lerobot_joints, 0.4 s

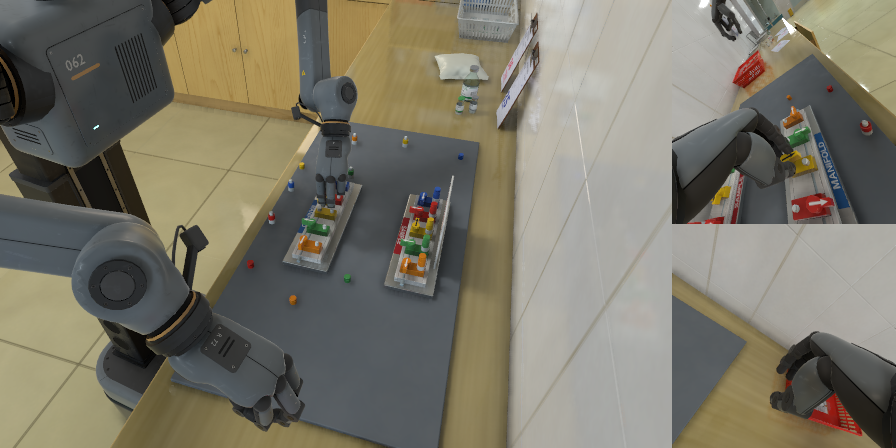R joints 99 94 -112 114 72 -38 49, 611 -354 250, 1 1 -100, 100 3 1, 28, tips 17 24 123, 25 68 125, 6 69 124, -13 40 67. L joints 103 75 -146 123 32 6 42, 452 165 89, 1 -2 -100, -36 93 -3, 8, tips 17 -33 123, 24 -57 125, 6 -58 124, -14 -43 57. Torso joints 699. Base. Camera 787 -545 755, -29 66 -69, 92 40 0
{"right_j1.pos": 99.0, "right_j2.pos": 94.3, "right_j3.pos": -111.6, "right_j4.pos": 113.7, "right_j5.pos": 72.0, "right_j6.pos": -37.8, "right_j7.pos": 49.1, "right_grip.pos": 29, "right_thumb_x.pos": 16.6, "right_thumb_y.pos": 24.5, "right_thumb_z.pos": 123.3, "right_index_x.pos": 25.5, "right_index_y.pos": 68.4, "right_index_z.pos": 125.1, "right_middle_x.pos": 5.6, "right_middle_y.pos": 68.7, "right_middle_z.pos": 124.5, "right_ring_x.pos": -13.1, "right_ring_y.pos": 40.2, "right_ring_z.pos": 66.5, "left_j1.pos": 103.2, "left_j2.pos": 75.3, "left_j3.pos": -145.6, "left_j4.pos": 123.1, "left_j5.pos": 31.5, "left_j6.pos": 6.4, "left_j7.pos": 41.8, "left_grip.pos": 8, "left_thumb_x.pos": 16.7, "left_thumb_y.pos": -33.2, "left_thumb_z.pos": 123.4, "left_index_x.pos": 24.4, "left_index_y.pos": -57.0, "left_index_z.pos": 124.8, "left_middle_x.pos": 5.6, "left_middle_y.pos": -58.3, "left_middle_z.pos": 124.2, "left_ring_x.pos": -13.5, "left_ring_y.pos": -42.7, "left_ring_z.pos": 56.7, "t1.pos": 699.4, "forward.pos": 0.0, "left.pos": 0.0, "turn_left.pos": 0.0}

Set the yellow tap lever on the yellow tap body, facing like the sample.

{"right_j1.pos": 98.9, "right_j2.pos": 94.2, "right_j3.pos": -111.6, "right_j4.pos": 113.6, "right_j5.pos": 72.0, "right_j6.pos": -37.7, "right_j7.pos": 49.1, "right_grip.pos": 29, "right_thumb_x.pos": 16.6, "right_thumb_y.pos": 24.5, "right_thumb_z.pos": 123.2, "right_index_x.pos": 25.4, "right_index_y.pos": 68.5, "right_index_z.pos": 125.0, "right_middle_x.pos": 5.6, "right_middle_y.pos": 68.8, "right_middle_z.pos": 124.4, "right_ring_x.pos": -13.3, "right_ring_y.pos": 39.8, "right_ring_z.pos": 66.3, "left_j1.pos": 103.8, "left_j2.pos": 72.4, "left_j3.pos": -147.8, "left_j4.pos": 117.6, "left_j5.pos": 14.8, "left_j6.pos": 14.7, "left_j7.pos": 53.6, "left_grip.pos": 0, "left_thumb_x.pos": 17.7, "left_thumb_y.pos": -41.7, "left_thumb_z.pos": 121.4, "left_index_x.pos": 24.4, "left_index_y.pos": -52.0, "left_index_z.pos": 122.8, "left_middle_x.pos": 5.6, "left_middle_y.pos": -54.7, "left_middle_z.pos": 122.7, "left_ring_x.pos": -13.5, "left_ring_y.pos": -43.1, "left_ring_z.pos": 56.2, "t1.pos": 700.0, "forward.pos": 0.0, "left.pos": 0.0, "turn_left.pos": 0.0}
